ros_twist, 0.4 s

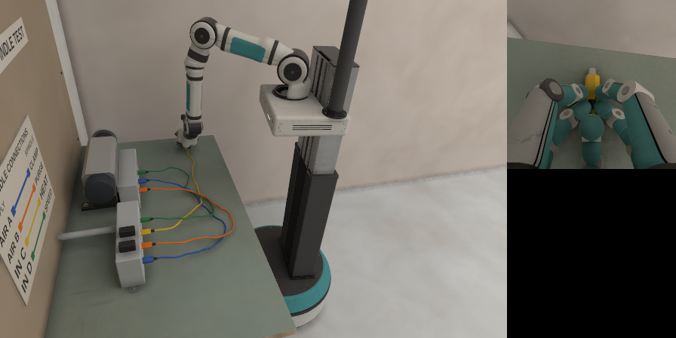R 502 -285 18, 21 -66 -72, -73 38 -57, 19, tips 0 -21 147, 19 -6 147, 8 7 145, 12 -17 93, -7 -4 143. Base. Camera 422 1256 904, -15 -82 -56, -99 14 7

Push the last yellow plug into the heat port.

twist: {linear: {x: 0.005, y: 0.013, z: 0.051}, angular: {x: 0.00, y: 0.00, z: 0.06}}
gripper: {position: 0.004}
thumb: {thumb_x: 0.000, thumb_y: 0.000, thumb_z: 0.000}
index: {index_x: 0.000, index_y: 0.000, index_z: 0.000}
middle: {middle_x: 0.000, middle_y: 0.000, middle_z: 0.000}
ring: {ring_x: 0.000, ring_y: 0.000, ring_z: 0.000}
little: {little_x: 0.000, little_y: 0.000, little_z: 0.000}
cmd_vel: {linear: {x: 0.000, y: 0.000}, angular: {z: 0.000}}
